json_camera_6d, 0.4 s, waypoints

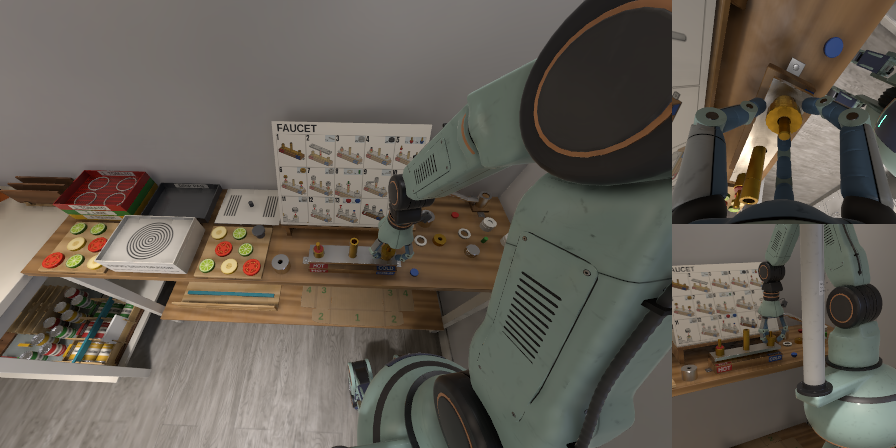R 151 77 677, 0 57 82, -11 81 -57, 47, tips 0 -32 147, 27 16 147, -27 16 146. Base. Camera 689, 0 -57 -82
{"arm": {"position": [0.151, 0.077, 0.677], "rotation": [0.994, 0.091, -0.063, -0.110, 0.814, -0.570], "gripper": 0.047, "thumb": [0.000, -0.032, 0.147], "index": [0.027, 0.016, 0.147], "middle": [-0.027, 0.016, 0.146]}, "base": [0.000, 0.000, 0.000]}

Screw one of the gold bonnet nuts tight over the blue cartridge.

{"arm": {"position": [0.152, 0.077, 0.678], "rotation": [0.996, 0.079, -0.051, -0.094, 0.816, -0.570], "gripper": 0.045, "thumb": [0.000, -0.029, 0.147], "index": [0.025, 0.015, 0.147], "middle": [-0.025, 0.015, 0.146]}, "base": [0.000, 0.000, 0.000]}
